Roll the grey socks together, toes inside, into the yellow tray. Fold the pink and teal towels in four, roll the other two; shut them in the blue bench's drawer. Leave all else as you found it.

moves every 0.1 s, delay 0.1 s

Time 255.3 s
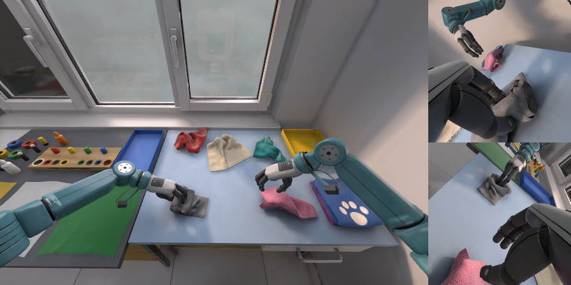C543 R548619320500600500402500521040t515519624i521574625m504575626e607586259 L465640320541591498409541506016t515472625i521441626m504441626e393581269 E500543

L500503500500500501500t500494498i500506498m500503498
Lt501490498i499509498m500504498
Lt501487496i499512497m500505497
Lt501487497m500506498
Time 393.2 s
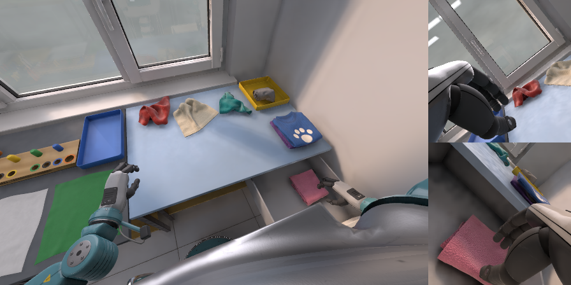C554 R613658299491597524467475591041t515519625i521575625m504574625e595587213 L436613299496577564518563425020t515471624i521436625m504436625e389587199 E480554

R491467510498500499500
R490468512498500499500
R489469514498500499500
R488471515497500500500
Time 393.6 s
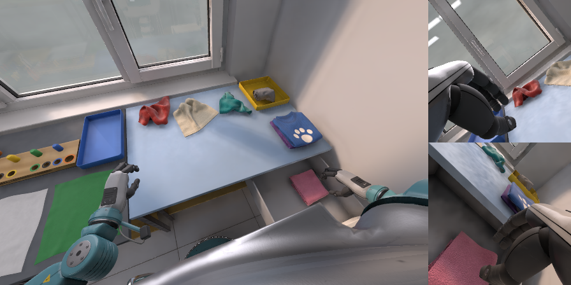C554 R609643304494598519466480592041t515519625i521575625m504574625e602578209 L436612299496577564518563425020t515471624i521436625m504436625e389587199 E480554

R490477513498500500500
R492484509
R496492505500500500500
hold
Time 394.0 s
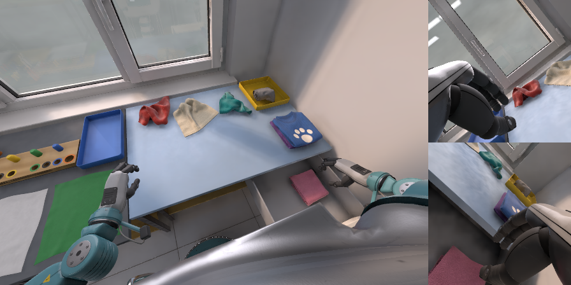C554 R605634309494598517466482592041t515519625i521575625m504574625e608573211 L436612299496577564518563425020t515471624i521436625m504436625e389587199 E480554

R500500500
hold
hold
R493494507t500502500i500501500
R485488514t500507499i500498500m500499500
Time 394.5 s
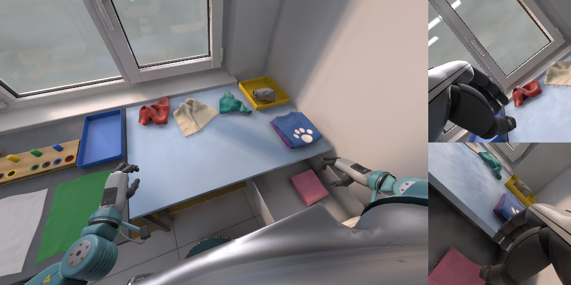C554 R605633309494598517466482592041t515519625i521575625m504574625e608573211 L436612299496577564518563425020t515471624i521436625m504436625e389587199 E480554

R476482523t500502500i500499500m500498500
R471479529499500500500t500503500m500499500
R468480535t500506499i500497500m500498500
R468485539498500499500t500499500i500499500m500499500
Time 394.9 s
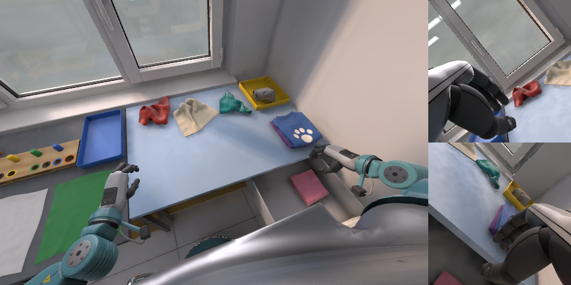C554 R596627318494598516466483592036t515523624i521574625m504573625e611575217 L436612299496577564518563425020t515471624i521436625m504436625e389587199 E480554

R469490541498500499500
R469494542498500499500
R469496542498500499500
R469495543498500499500
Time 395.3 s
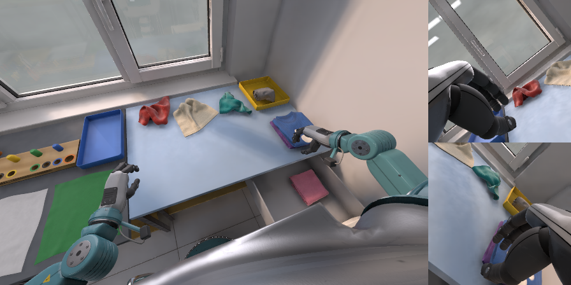C554 R581622337496599513466487593035t515522624i521573625m504572625e613582237 L436612299496577564518563425020t515471624i521436625m504436625e389587199 E480554

R470495543498500500500t500499500e491510556
R470496543497500500500e486508555
R471498544497500499500e482505555
R473499545498500499500e478504553
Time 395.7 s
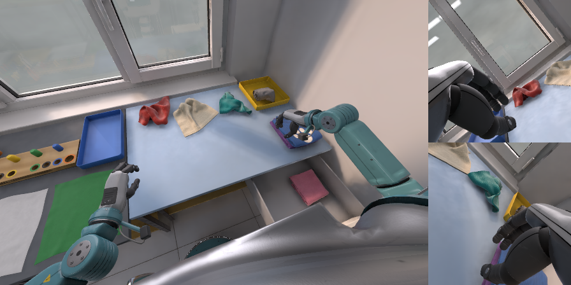C554 R569621352497600509466490594036t515522624i521573625m504572625e609587261 L436612299496577564518563425020t515471624i521436625m504436625e389587199 E480554

R474502546498500499500
R475504547497500499500
R476505548497499499500
R476505545497499499500
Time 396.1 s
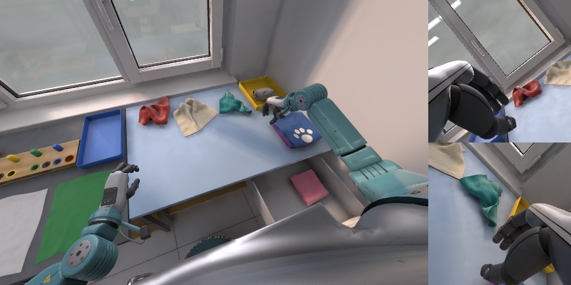C554 R558622374499600503466497594036t515521624i521573625m504572625e598587283 L436612298496577564518563425020t515471624i521436625m504436625e389587199 E480554

R480504537
R485503527499500500500
R492503514
R497501505
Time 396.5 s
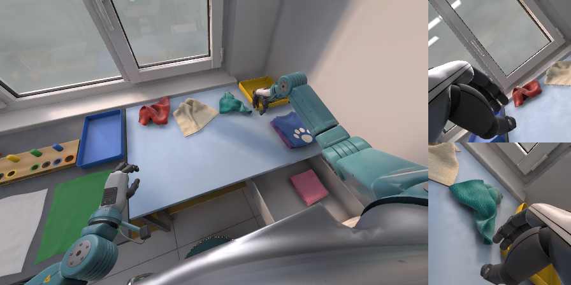C554 R551623387500600500466500594036t515521624i521573625m504572625e585584298 L436612298496577564518563425020t515471624i521436625m504436625e389587199 E480554

hold
hold
hold
R500499501502499501500t500505500i500497500m500495500 L500498503498502497500t500504500i500496500m500496500
R500497502503499502500 L500495506497504494500
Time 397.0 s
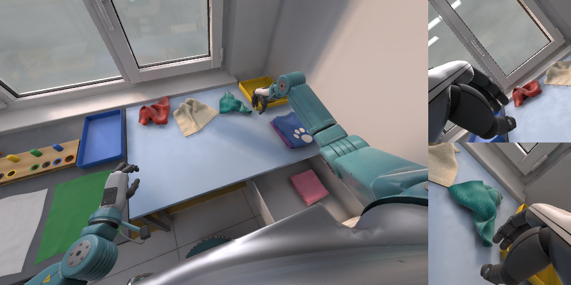C554 R550623389500600500465500594036t515521624i521573625m504572625e584584299 L436612299496577564518563425020t515471624i521436625m504436625e389587199 E480554

R500496502505498503500i500497500 L500492510495506491500
R500495503506497503500t500499500i500501500m500501500 L500490513493508488500
R501494504507497503500t500504499i500498500m500499500 L500488514493509487500
R501493504508497504500t500501500i500499500m500499500 L500488514493509487500
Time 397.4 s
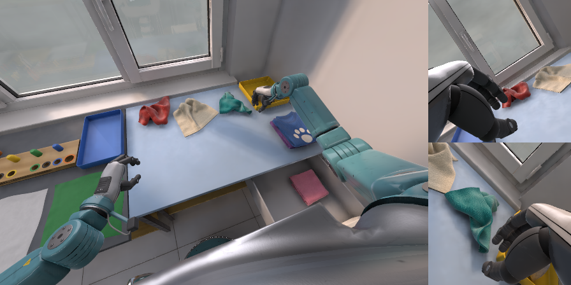C554 R550621390496600508462491592029t515525624i521570625m504568625e585585298 L437609303514581556518554418028t515475625i521432625m504432625e384582202 E480554

R501493503508497504500t500502500i499500500m500499500 L500489514493509487500
R501493504507497504500t500506499i500497499m500498499 L500489514492509486500
R501494504507497504500t500499500i500501500m500501500 L500489514492509486500
R501494504507497504500t500503499i500498500m500499500 L500490514492509487500
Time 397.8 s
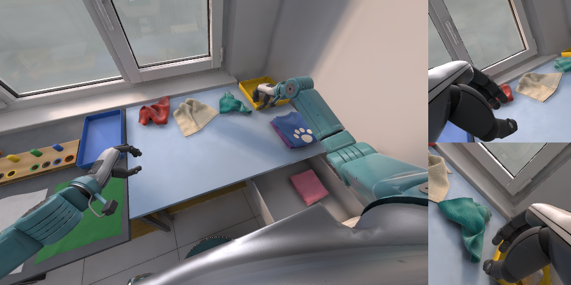C554 R550618392490598518459479589022t515530624i521568624m504566625e587586295 L438604308537582544516541410028t515475625i521432625m504432625e378573208 E480554

R501493504507497504500t500496501i500499501m500501501 L500490514493509487500
R501494504507497504500 L501490514493509486500
R501494504508497504500t500497501 L501490514492509486500
R501494504507497504500 L501490514492509487500
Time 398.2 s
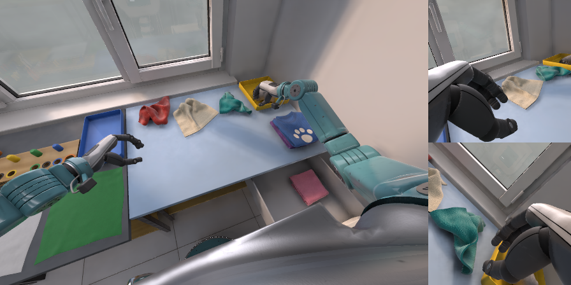C554 R550616394484595527457469585025t515527624i521567625m504567625e589586293 L439601313555578531512530405028t515475625i521432625m504432625e374565216 E480554

R500496503505497503500 L501492511494507490500e494469523
R500497502504498502500 L500494508496505492500e496471519
R500497501504499502500 L500496506496504494500e498478515
R501497501503499501500 L500496506496503495500e500485513
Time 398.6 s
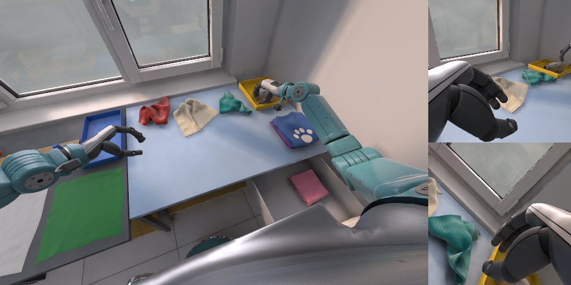C554 R550614396478591535455459580026t515526624i521567625m504567625e590587292 L440597318569570518505520402028t515475625i521432625m504432625e371553225 E480554

R500497502504498502500 L500496508496504494500e502497511
R501495503505497503500 L500494512495506491500e506515509
R501495504506497504500 L501492514493508487500
R501494504507497504500 L502490514493509486500
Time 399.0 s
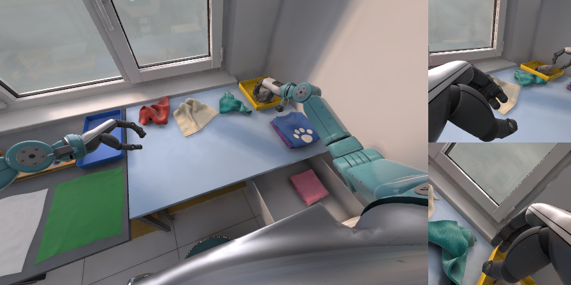C554 R550612397474588540455453575026t515526624i521567625m504567625e591587291 L440595322578563507499512401028t515475625i521432625m504432625e372552230 E480554

R500495504508497504500 L502490514493509486500
R501494504508497504500 L502490514493509486500
R501495504507498503500 L502491513493508487500
R500496503505498502500 L502493511495506490500
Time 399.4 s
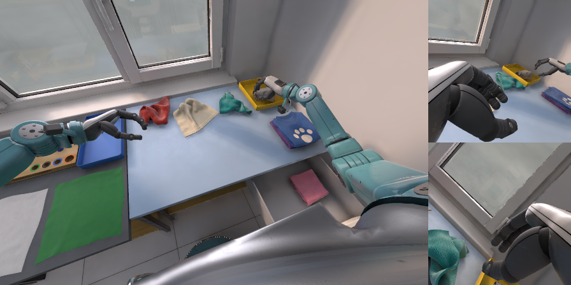C554 R550609399468582547454443568026t515526624i521567625m504567625e590588291 L441590326588548493489504401028t515475625i521432625m504432625e378561237 E480554

R500497502503499502500 L501496507496504494500
L500498503498502497500
hold
hold
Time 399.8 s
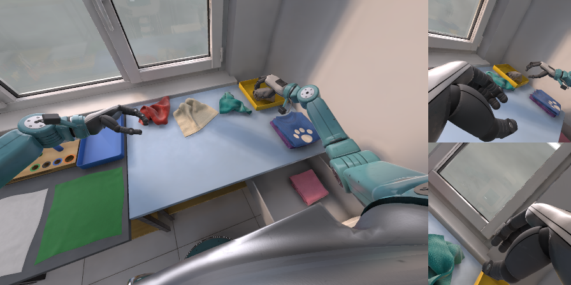C554 R550608400465579551455438565026t515526624i521567625m504567625e589588291 L442588329591537484483500402028t515475625i521432625m504432625e382563243 E480554

R500500500
hold
L500501501
hold
hold
L501500500
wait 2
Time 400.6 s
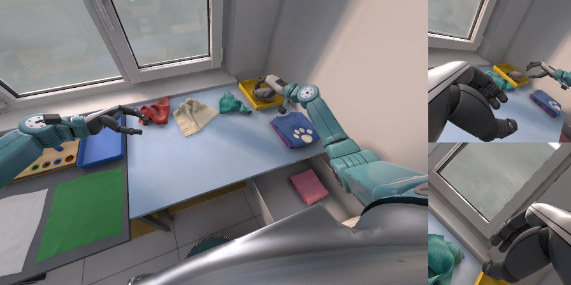C554 R550608400465579550455439565026t515526624i521567625m504567625e589588291 L442588330591537484483500401028t515475625i521432625m504432625e382563243 E480554

hold
R500504500e499504500 L500504500e502510499
R500512500500499500500e499512501 L500511501e505527498
R499521500e498521501 L500520501e506541498
R500527501e498526500 L499526501499500500500e507546498
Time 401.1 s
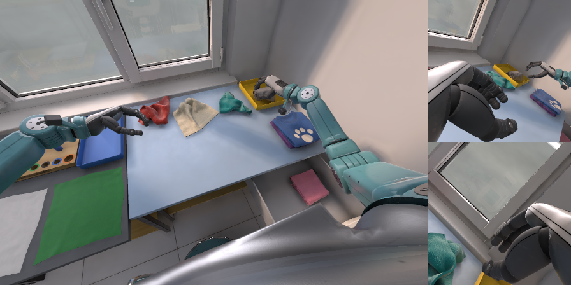C554 R550608400465579550455439565026t515526624i521567625m504567625e589590291 L442588329591538484483500402028t515475625i521432625m504432625e383567243 E480554

R500528501e498527500 L499528501e507545499
R500526500e500526500 L500526500e505540500
R500522500e502524500 L500522500e502535500
R500520500e502523500 L500520500e502533500
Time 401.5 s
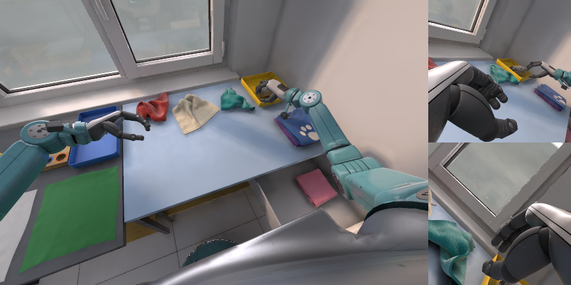C554 R552611395465579550454439564026t515526624i521567625m504567625e590590287 L443590325591537484483499401028t515475625i521432625m504432625e387575238 E480554

R500520500e502523500 L500520500e503533500
R500519500e502523500 L500519500e503533500
R500516500e504522500 L500517499e502532500
R500511500e506520501 L501512499e502530501
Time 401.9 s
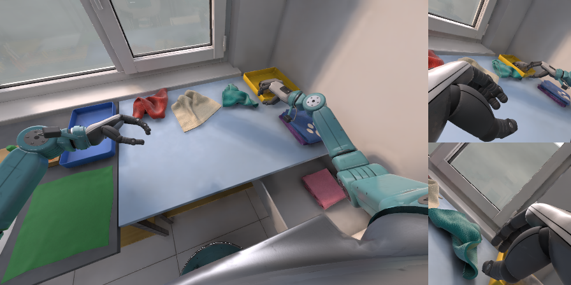C554 R553610391465579550454439564026t515526624i521567625m504567625e592591283 L445590321591537484483499401028t515475625i521432625m504432625e390580234 E480554

R500504500 L501504499501500500500e504520501
Le504508500
hold
hold
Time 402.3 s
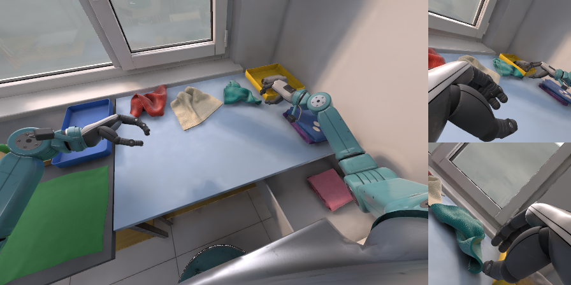C554 R554606388465579550454438564026t515526624i521567625m504567625e595590280 L446586318591538484483500401028t515475625i521432625m504432625e392583231 E480554

hold
R500500500
R499501500
R498504501
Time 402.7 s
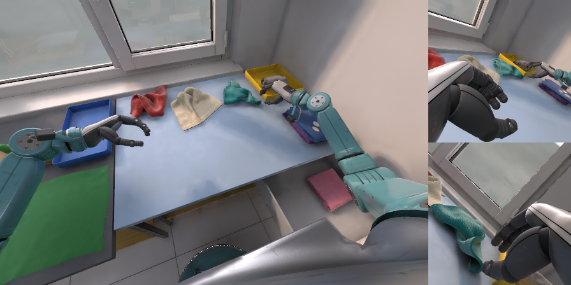C554 R554607389464579550455438564026t515526624i521567625m504567625e595590280 L446587318591538484483500401028t515475625i521432625m504432625e392583231 E480554

R496508503
R495511505
R494512506
R493511507
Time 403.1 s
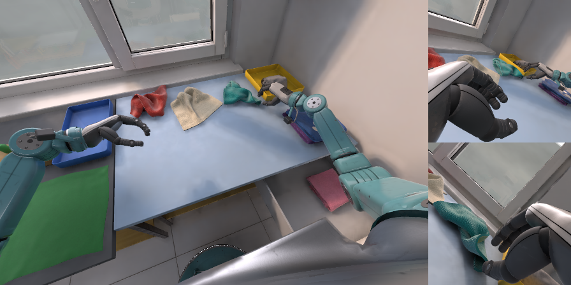C554 R552610390464579550454439564026t515526624i521567625m504567625e593591281 L446587318591538484483500401028t515475625i521432625m504432625e392583231 E480554

R492508509
R491505511
R492502510
R494501508500501500500
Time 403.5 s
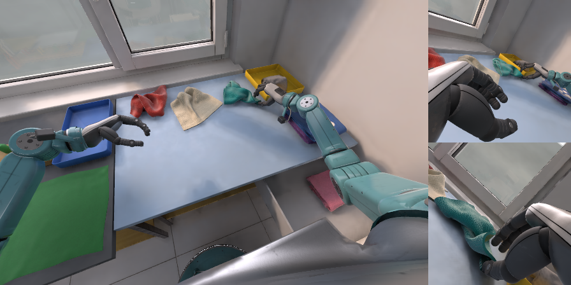C554 R549613393464579550454438564026t515526624i521567625m504567625e588592285 L446587318591538484483500401028t515475625i521432625m504432625e392583231 E480554

R496500505
hold
R500500501
hold
hold
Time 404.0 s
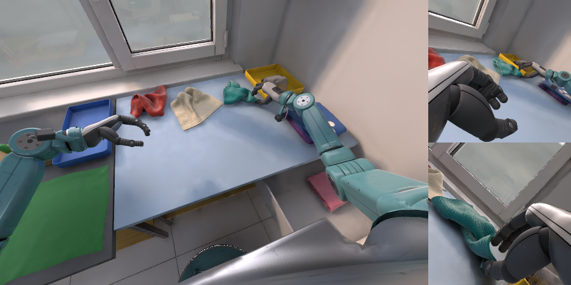C554 R548613396465579551455438565026t515526624i521567625m504567625e586591287 L446587318591538484483500401028t515475625i521432625m504432625e392583231 E480554

Rt500503500i500497500m500497500
Rt500506500i500495500m500495500
Ri500495500m500494500
Rt500505500i500495500m500494500
Rt500505500i500495500m500494500
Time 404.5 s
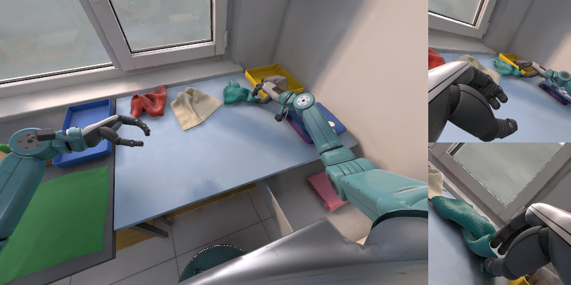C554 R548613396465579551455438565015t515531625i521562625m504562626e586591287 L446587318591538484483500401028t515475625i521432625m504432625e392583231 E480554

Rt500505500i500495500m500494500
Rt500505500i500494500m500494500
Rt500505500i500494500m500494500
Rt500505500i500494500m500494500
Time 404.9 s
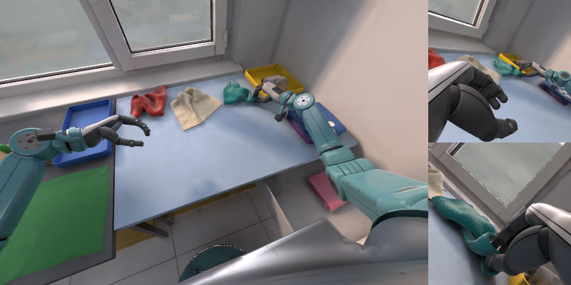C554 R548613396465579551455438565003t515537625i521556626m504554626e586591287 L446587318591538484483500401028t515475625i521432625m504432625e392583231 E480554

Rt500506499i500493499m500494499
Rt500508499i500492498m500494499
Rt500508498i499494498m500497498
Rt501514496i499491497m500496498
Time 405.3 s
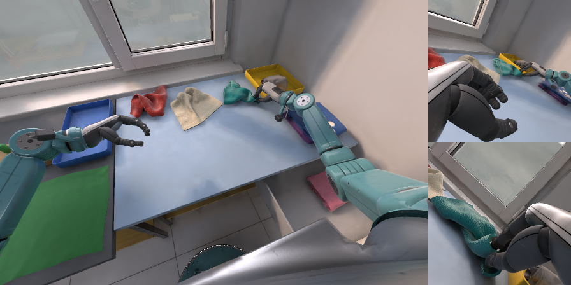C554 R548613396465579551455438565000t515537626i522553626m504550627e586591287 L446587318591538484483500401028t515475625i521432625m504432625e392583231 E480554

Rt502519493i498488495m501494496
Rt502519493
hold
R499501501m500493497
hold
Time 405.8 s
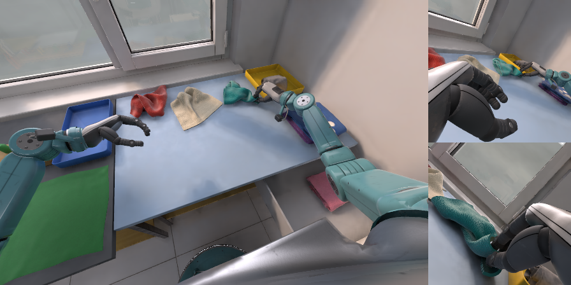C554 R548613396465579551455438565000t514538625i521553626m504551626e586591287 L446587318591538484483500401028t515475625i521432625m504432625e392583231 E480554

hold
hold
R500500501
hold
R499501501
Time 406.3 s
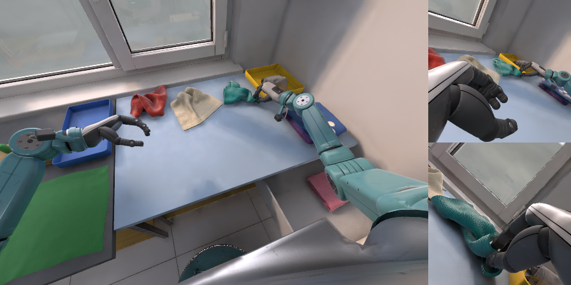C554 R547614396465579551455438565000t514537625i521553626m503550626e586591287 L446587318591538484483500401028t515475625i521432625m504432625e392583231 E480554

hold
hold
R500500501
hold
hold
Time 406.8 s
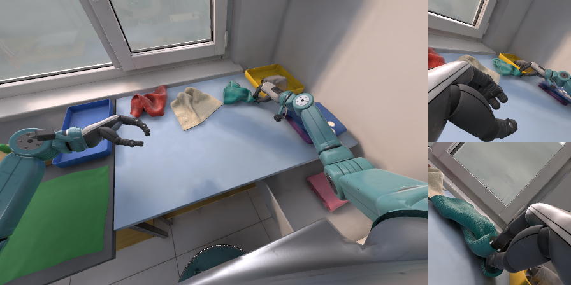C554 R547614397465579551455438565000t514537625i521553626m503550626e585591288 L446587318591538484483500401028t515475625i521432625m504432625e392583231 E480554

hold
hold
R499491499
R499481498500501500500
R500469496500502500500
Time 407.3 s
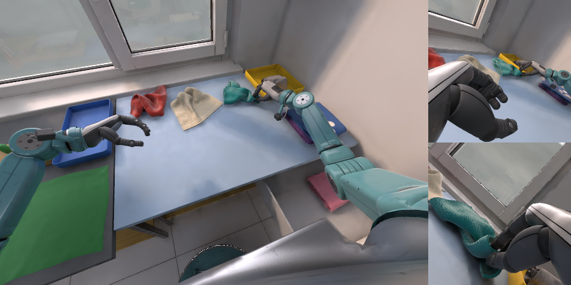C554 R547613397465579550455438565000t514537625i521553626m503550626e586591288 L446587318591538484483500401028t515475625i521432625m504432625e392583231 E480554

R500461495500503500500
R499457494
R498457493500502500500
R497457491500503500500
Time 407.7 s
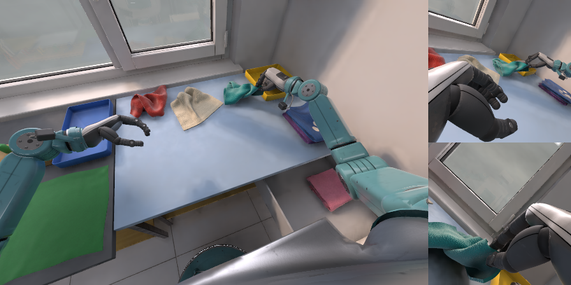C554 R547595394467579552457439566000t514537625i521553626m503550626e591588287 L446587318591538484483500401028t515475625i521432625m504432625e392583231 E480554

R496458488
R495458486499502500500
R494459485498502499500
R494460485498502499500e499493509
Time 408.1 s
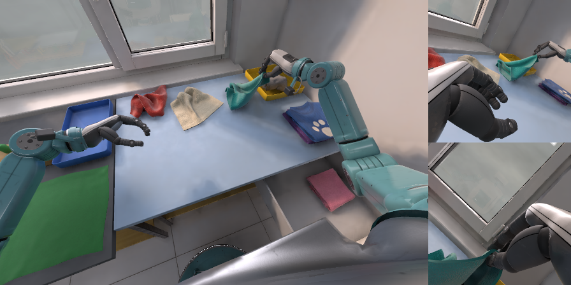C554 R545579390469579552459439568000t514537625i521553626m503550626e594586288 L446587318591538484483500401028t515475625i521432625m504432625e392583231 E480554

R494459485
R494459484499502500500
R493460484499502499500
R488463481498502499500
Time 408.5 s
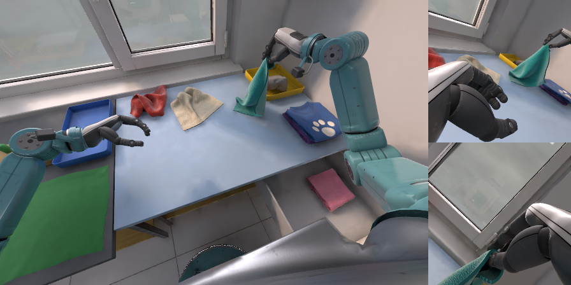C554 R543562383471581552461441570000t514537625i521553626m503550626e594582292 L446587318591538484483500401028t515475625i521432625m504432625e392583231 E480554

R483468479
R477474476499501500500
R472481473500502500500
R469484472
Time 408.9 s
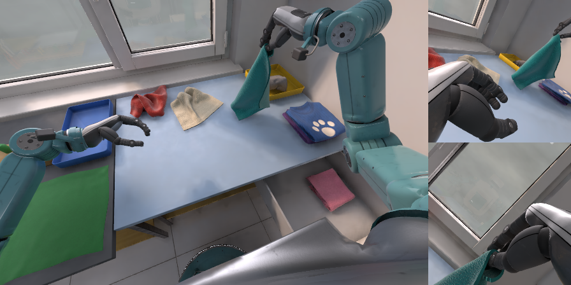C554 R536549375473582551462442572000t514537625i521552626m503550626e592577298 L446587318591538484483500401028t515475625i521432625m504432625e392583231 E480554

R468485472500501500500
R469486473500501500500
R469486473500501500500
R469487472499501500500
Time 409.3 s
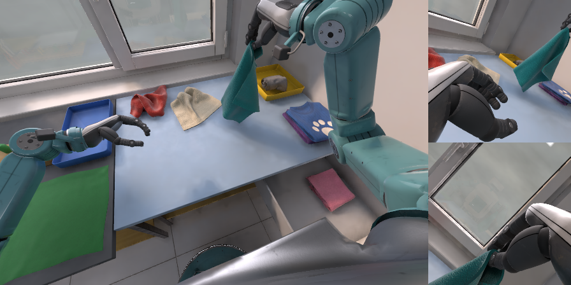C554 R523542363475581552464442573000t514537625i521552626m503550626e585575304 L446587318591538484483500401028t515475625i521432625m504432625e392583231 E480554

R468489472499501500500
R466493473500502500500
R466497474
R472500478500501500500
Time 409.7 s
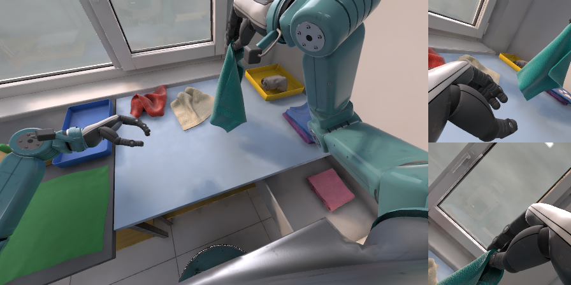C554 R508538350476582553466442574000t514537625i521552626m503550626e573571311 L446587318591538484483500401028t515475625i521432625m504432625e392583231 E480554

R481501484
R490501492
hold
hold
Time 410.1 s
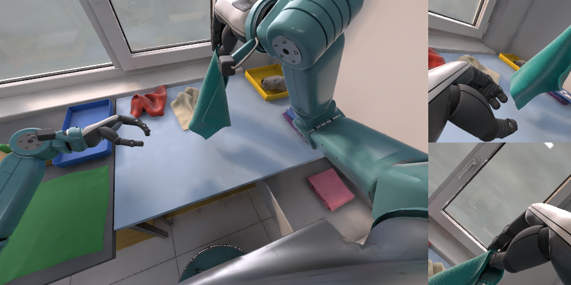C554 R501538344477582553467442574000t514537625i521552626m503550626e564570314 L446587318591538484483500401028t515475625i521432625m504432625e392583231 E480554

hold
hold
hold
hold
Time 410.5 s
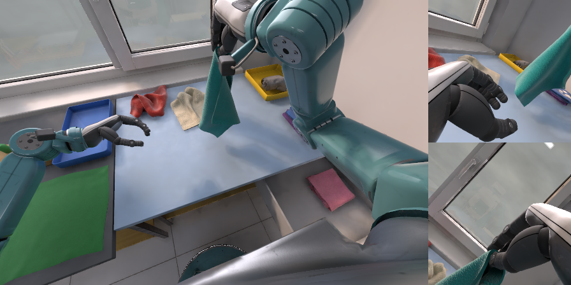C554 R501538344477582553466442574000t514537625i521552626m503550626e563570314 L446587318591538484483500401028t515475625i521432625m504432625e392583231 E480554

hold
hold
hold
hold
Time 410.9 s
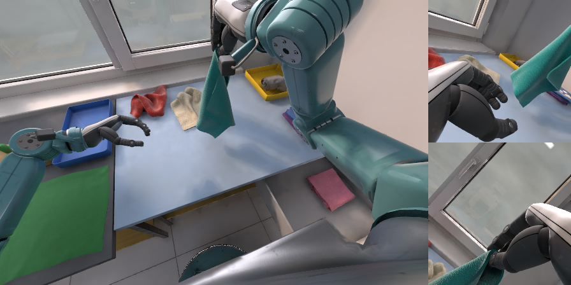C554 R501538344476582553466442574000t514537625i521552626m503550626e563570314 L446587318591538484483500401028t515475625i521432625m504432625e392583231 E480554

hold
hold
hold
hold
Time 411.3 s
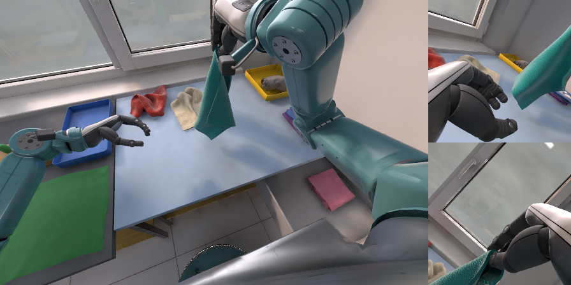C554 R501538344477582553466442574000t514537625i521552626m503550626e563570314 L446587318591538484483500401028t515475625i521432625m504432625e392583231 E480554

hold
hold
hold
hold
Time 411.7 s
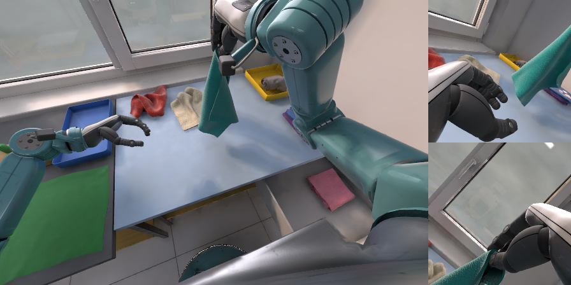C554 R501538344477582553466442574000t514537625i521552626m503550626e563570314 L446587318591538484483500401028t515475625i521432625m504432625e392583231 E480554

hold
hold
hold
hold
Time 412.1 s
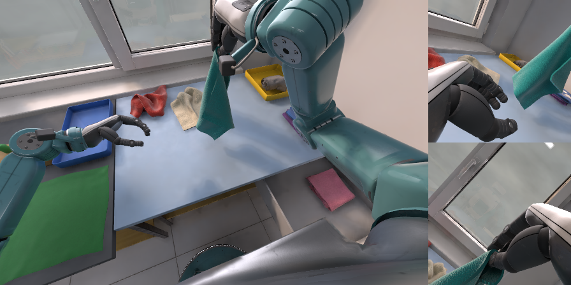C554 R501538344476582553466442574000t514537625i521552626m503550626e563570314 L446587318591538484483500401028t515475625i521432625m504432625e392583231 E480554

hold
hold
hold
hold
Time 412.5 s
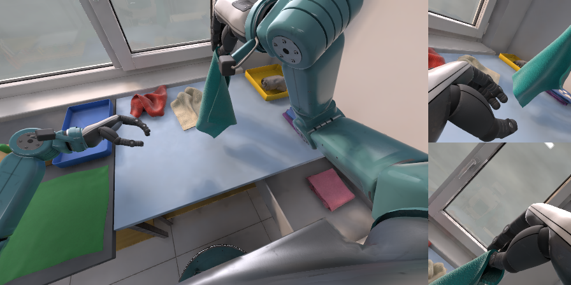C554 R501538344476582553466442574000t514537625i521552626m503550626e563570314 L446587318591538484483500401028t515475625i521432625m504432625e392583231 E480554

hold
hold
hold
hold
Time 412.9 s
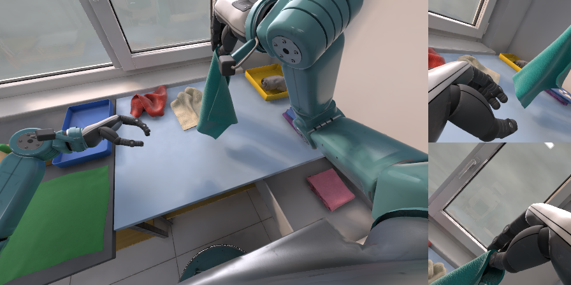C554 R501538344476582553466442574000t514537625i521552626m503550626e563570314 L446587318591538484483500401028t515475625i521432625m504432625e392583231 E480554

hold
hold
hold
hold
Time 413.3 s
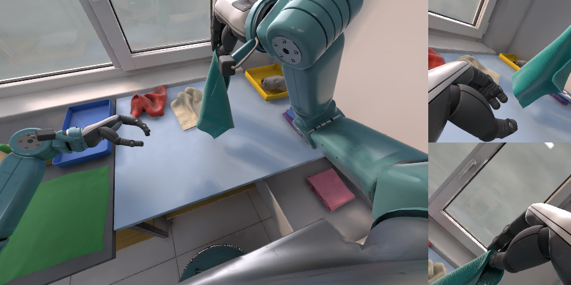C554 R501538344476582553466442574000t514537625i521552626m503550626e563570314 L446587318591538484483500401028t515475625i521432625m504432625e392583231 E480554

hold
hold
hold
hold
